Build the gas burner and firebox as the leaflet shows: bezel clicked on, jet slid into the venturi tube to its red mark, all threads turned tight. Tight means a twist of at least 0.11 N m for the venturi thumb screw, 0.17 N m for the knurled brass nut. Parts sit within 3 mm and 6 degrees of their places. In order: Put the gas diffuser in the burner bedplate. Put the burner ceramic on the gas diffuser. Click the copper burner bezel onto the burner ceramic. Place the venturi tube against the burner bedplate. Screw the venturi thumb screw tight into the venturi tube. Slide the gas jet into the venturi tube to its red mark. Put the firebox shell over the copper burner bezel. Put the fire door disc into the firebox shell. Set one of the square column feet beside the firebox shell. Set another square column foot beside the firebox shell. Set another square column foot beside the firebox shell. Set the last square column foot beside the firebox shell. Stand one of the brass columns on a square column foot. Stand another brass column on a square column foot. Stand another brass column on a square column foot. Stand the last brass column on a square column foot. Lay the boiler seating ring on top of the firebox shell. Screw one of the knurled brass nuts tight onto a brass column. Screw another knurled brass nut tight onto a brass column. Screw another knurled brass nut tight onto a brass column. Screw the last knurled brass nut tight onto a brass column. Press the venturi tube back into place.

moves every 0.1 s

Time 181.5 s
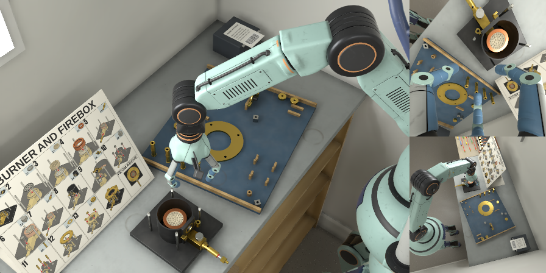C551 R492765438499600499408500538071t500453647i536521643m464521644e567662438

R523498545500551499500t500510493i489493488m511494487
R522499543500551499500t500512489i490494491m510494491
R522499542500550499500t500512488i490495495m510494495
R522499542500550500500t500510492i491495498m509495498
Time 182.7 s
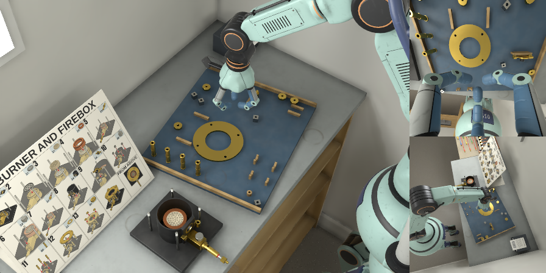C551 R521764493500600499591501542019t500482633i515509632m485509633e584653459

R524503546500550499500t500502500i499500500m500499500
R525507547501550500500t500501500m499500500
R525511547501548500500
R523517543501538500500
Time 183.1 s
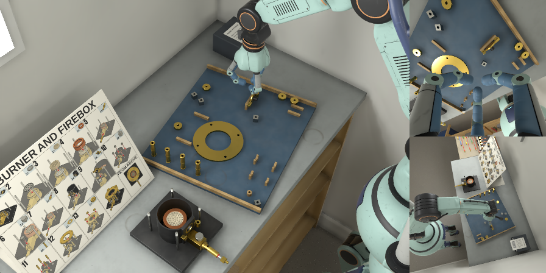C551 R532768514499600499595500470018t500483633i514509632m485508632e587655468

R520522538501526499500i501500500
R514526527501513499500
R508526517501504500500
R504520508
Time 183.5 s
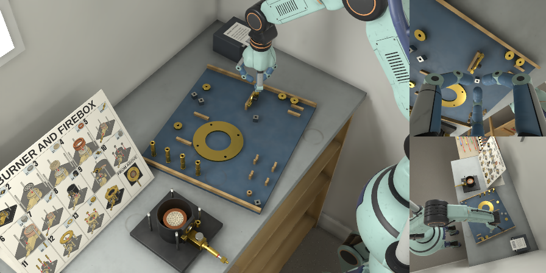C551 R538779525500600500588500453018t500483633i515509632m485508632e585661477

R502514503
R501507500
hold
hold
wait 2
